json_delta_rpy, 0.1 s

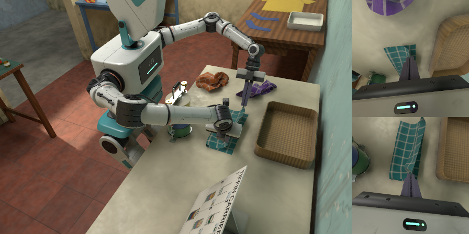R 531 -110 74, 1 45 -89, 100 -2 0, 2. L 555 156 75, -1 -50 -87, 100 -3 1, 2. Base. Camera 661 -837 855, -33 67 -66, 92 39 -6

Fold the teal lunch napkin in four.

{"right": {"position": {"x": 2.4, "y": -0.2, "z": -8.2}, "grip": 0.00}, "left": {"position": {"x": 2.7, "y": 0.0, "z": -8.6}, "grip": 0.00}}
